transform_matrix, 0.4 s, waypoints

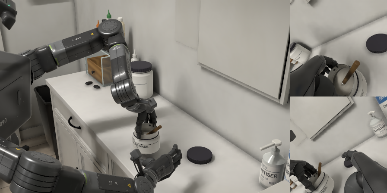R 557 96 119, -46 86 -20, 87 49 10, 96, tips 15 -27 114, 21 121 115, 4 121 116, -13 122 112, -28 116 93. L 490 241 114, 0 0 -100, -33 -95 0, 80, tips 16 -3 125, 21 -99 125, 4 -98 125, -13 -93 122, -27 -94 108. Camera 780 -892 811, -22 87 -43, 97 24 -1
right matrix: -0.181 0.869 -0.460 0.557 0.130 0.485 0.865 0.096 0.975 0.096 -0.201 0.119; gripper: 0.096; thumb: 0.015 -0.027 0.114; index: 0.021 0.121 0.115; middle: 0.004 0.121 0.116; ring: -0.013 0.122 0.112; little: -0.028 0.116 0.093
left matrix: 0.945 -0.326 -0.001 0.490 -0.326 -0.945 -0.001 0.241 0.000 0.001 -1.000 0.114; gripper: 0.080; thumb: 0.016 -0.003 0.125; index: 0.021 -0.099 0.125; middle: 0.004 -0.098 0.125; ring: -0.013 -0.093 0.122; little: -0.027 -0.094 0.108

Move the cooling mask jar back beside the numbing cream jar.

right matrix: -0.180 0.869 -0.460 0.556 0.132 0.485 0.864 0.098 0.975 0.095 -0.202 0.118; thumb: 0.015 -0.028 0.114; index: 0.021 0.120 0.116; little: -0.028 0.118 0.092
left matrix: 0.925 -0.380 0.003 0.467 -0.380 -0.925 -0.004 0.388 0.004 0.003 -1.000 0.114; gripper: 0.065; thumb: 0.019 -0.056 0.112; index: 0.020 -0.065 0.125; middle: 0.005 -0.079 0.124
